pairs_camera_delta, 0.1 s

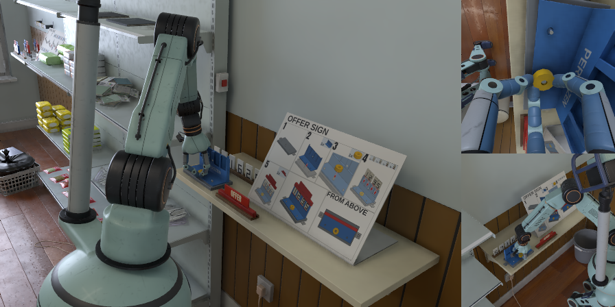R -97 67 1498, 17 90 40, 96 -24 13, 16, tips 0 -14 144, 18 19 146, -7 -3 143. Base. Camera 1527, 3 -92 -38

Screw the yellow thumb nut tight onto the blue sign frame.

position x=+0 y=+0 z=+0 rotation rx=+0.0 ry=+0.0 rz=-0.1 grip=+1 thumb thumb_x=+0 thumb_y=-2 thumb_z=+0 index index_x=+2 index_y=+2 index_z=+0 middle middle_x=-2 middle_y=+2 middle_z=+0 | base forward=+0 left=+0 turn_left=+0.0
